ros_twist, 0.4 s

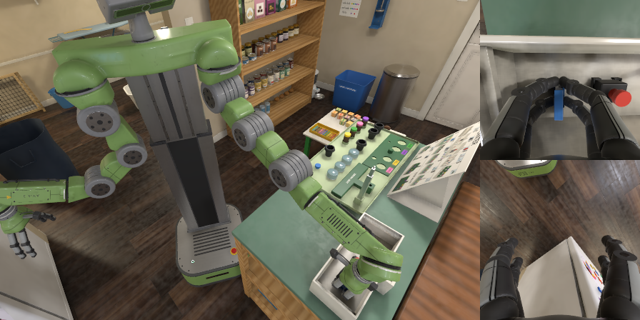R 189 -584 106, 0 0 -100, 100 -10 0, 126, tips 18 -74 147, 18 74 147, -18 74 147, -18 -74 147. L 591 449 34, -15 -4 -99, -50 86 4, 0, tips 19 5 146, 18 -8 146, -18 -13 146, -18 12 147. Base. Camera 787 126 853, -72 11 -69, 22 97 -8

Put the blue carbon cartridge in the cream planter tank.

right_twist: {linear: {x: 0.000, y: 0.000, z: 0.000}, angular: {x: 0.00, y: 0.00, z: 0.00}}
right_gripper: {position: 0.126}
right_thumb: {thumb_x: 0.000, thumb_y: 0.000, thumb_z: 0.000}
right_index: {index_x: 0.000, index_y: 0.000, index_z: 0.000}
right_middle: {middle_x: 0.000, middle_y: 0.000, middle_z: 0.000}
right_ring: {ring_x: 0.000, ring_y: 0.000, ring_z: 0.000}
left_twist: {linear: {x: -0.003, y: -0.002, z: 0.000}, angular: {x: -0.03, y: 0.03, z: 0.00}}
left_gripper: {position: 0.000}
left_thumb: {thumb_x: 0.000, thumb_y: 0.000, thumb_z: 0.000}
left_index: {index_x: 0.000, index_y: 0.000, index_z: 0.000}
left_middle: {middle_x: 0.000, middle_y: 0.000, middle_z: 0.000}
left_ring: {ring_x: 0.000, ring_y: 0.000, ring_z: 0.000}
cmd_vel: {linear: {x: 0.000, y: 0.000}, angular: {z: 0.000}}
